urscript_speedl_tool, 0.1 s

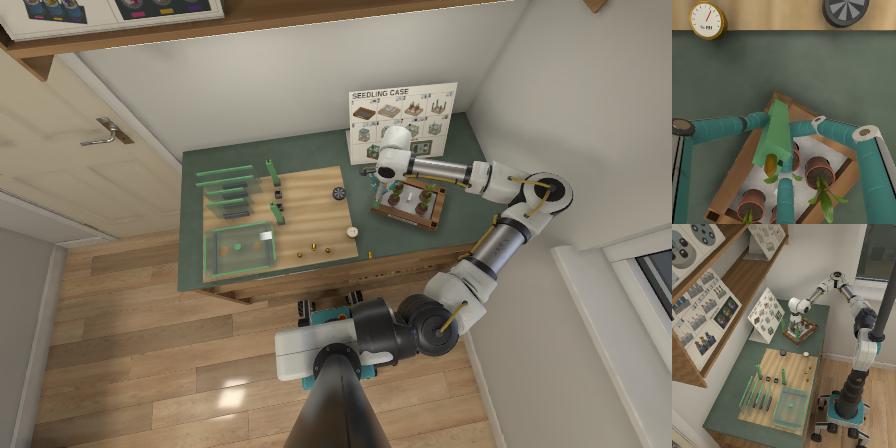R 160 915 472, -2 100 -3, 34 3 94, 11, tips 0 -23 198, 4 4 195, -4 4 195. Base. Camera 1031, 0 93 36, 100 0 0

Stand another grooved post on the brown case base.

speedl(in_tool([0.000, 0.000, 0.000, 0.00, 0.00, 0.00]), a=5)
rq_move(241)
set_thumb([0.000, -0.273, 0.048])
set_index([0.240, 0.135, 0.107])
set_middle([-0.210, 0.135, 0.057])
set_base([0.000, 0.000, 0.00])
